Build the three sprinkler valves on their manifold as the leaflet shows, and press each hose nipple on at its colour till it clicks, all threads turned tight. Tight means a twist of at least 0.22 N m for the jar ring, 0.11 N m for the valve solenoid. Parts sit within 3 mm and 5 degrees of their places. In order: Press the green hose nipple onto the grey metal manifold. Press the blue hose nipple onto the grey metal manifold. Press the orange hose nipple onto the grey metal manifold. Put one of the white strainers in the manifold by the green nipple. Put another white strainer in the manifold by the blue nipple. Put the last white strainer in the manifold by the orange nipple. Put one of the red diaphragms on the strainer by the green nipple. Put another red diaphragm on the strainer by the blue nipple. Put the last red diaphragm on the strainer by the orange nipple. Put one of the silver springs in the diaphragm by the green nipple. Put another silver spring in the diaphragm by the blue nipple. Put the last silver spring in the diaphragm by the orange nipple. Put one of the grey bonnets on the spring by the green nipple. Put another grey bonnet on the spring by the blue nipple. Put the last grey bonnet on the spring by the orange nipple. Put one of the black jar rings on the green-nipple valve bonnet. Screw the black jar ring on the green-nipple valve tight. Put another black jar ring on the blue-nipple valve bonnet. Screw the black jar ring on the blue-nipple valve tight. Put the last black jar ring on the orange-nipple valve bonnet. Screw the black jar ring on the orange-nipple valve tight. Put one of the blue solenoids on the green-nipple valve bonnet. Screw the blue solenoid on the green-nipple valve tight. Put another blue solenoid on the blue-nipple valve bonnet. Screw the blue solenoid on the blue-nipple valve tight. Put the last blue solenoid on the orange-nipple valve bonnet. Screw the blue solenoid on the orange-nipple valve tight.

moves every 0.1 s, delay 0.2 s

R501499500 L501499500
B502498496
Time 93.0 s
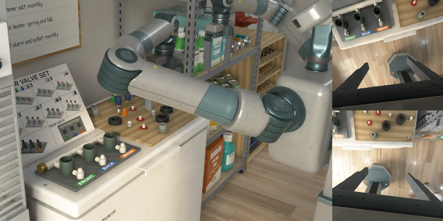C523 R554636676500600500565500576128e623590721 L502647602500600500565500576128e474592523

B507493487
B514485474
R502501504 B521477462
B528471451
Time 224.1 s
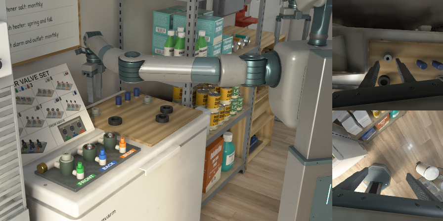C523 R650636767500600500598500522128e732591762 L428691714500600500538500593054e474628642

L501510499
L501521499
L501530499
L501531500
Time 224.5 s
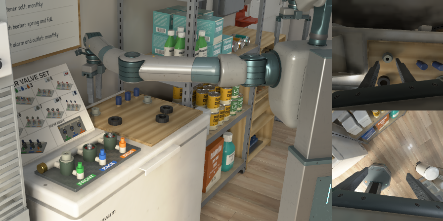C523 R650636767500600500598500522128e732591762 L428694714500600500538500593054e474629642

L501526500e500503503
L502518499
L501508499
hold
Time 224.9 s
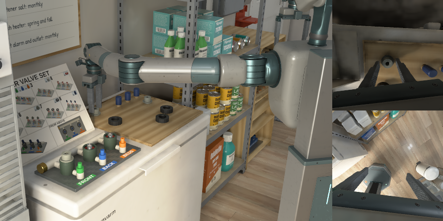C523 R650636767500600500598500522128e732591762 L428705714500600500538500593054e474630643

hold
hold
L501498500500500500474
hold
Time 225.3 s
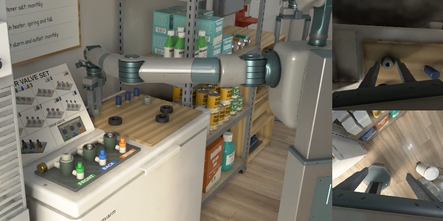C523 R650636767500600500598500522128e732591762 L428706714500600500538500593054e474630642

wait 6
L502498499
hold
hold
hold
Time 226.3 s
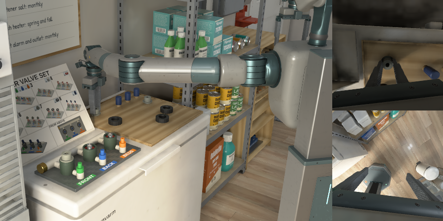C523 R650636767500600500598500522128e732591762 L428706714500600500538500593032e474630643

L502485499
L502471498
L505455493
L509448485
L518456470
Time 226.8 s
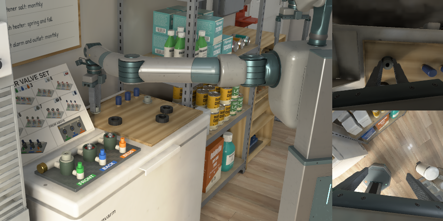C523 R650636767500600500598500522128e732591762 L428700714500600500538500593032e474629641

L525470455
L528486443
L526494438
L522498436
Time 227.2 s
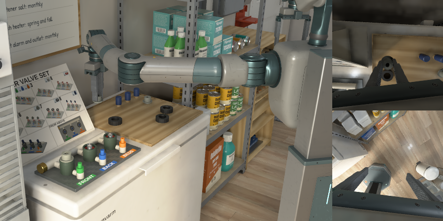C523 R650636767500600500598500522128e732591762 L433686705499600500538500593032e475626630

L518499435e519498442
L513499434e521500445
L509500433e524500447
L504499433e524498453
